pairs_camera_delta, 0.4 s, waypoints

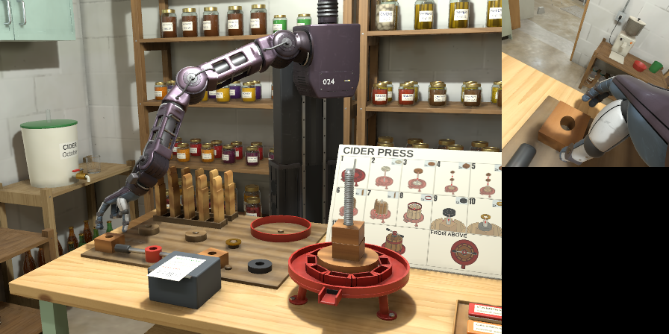R -371 160 1449, -11 99 -10, -92 -7 39, 68, tips 13 -1 104, 20 79 106, 5 80 105, -8 34 55, -18 33 50. Base. Camera 526, -2 -98 -22

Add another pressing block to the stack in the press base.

position x=+1 y=+27 z=+6 rotation rx=+0.0 ry=+0.0 rz=+0.0 thumb thumb_x=+0 thumb_y=+1 thumb_z=+0 index index_x=+0 index_y=+0 index_z=+0 middle middle_x=+0 middle_y=+0 middle_z=+0 ring ring_x=+0 ring_y=+0 ring_z=+0 little little_x=+1 little_y=+0 little_z=-1 | base forward=+0 left=+0 turn_left=+0.0
